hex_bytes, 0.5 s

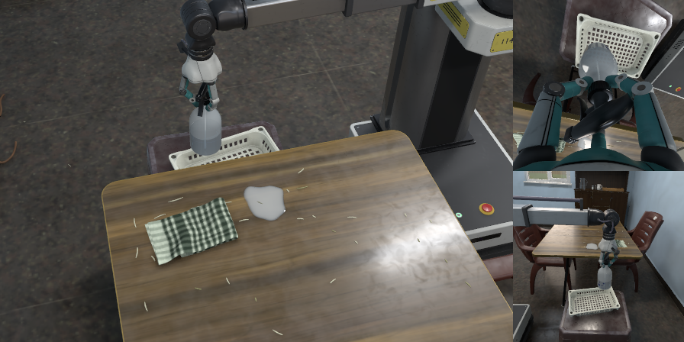R -120 1136 1284, 1 100 0, 99 -1 10, 22, tips 0 -17 146, 17 10 146, -17 10 146. Camera 1935, 1 73 68, 100 -1 0

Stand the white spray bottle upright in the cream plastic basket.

7FD7FBA80800800800F31800800800800800800800800800
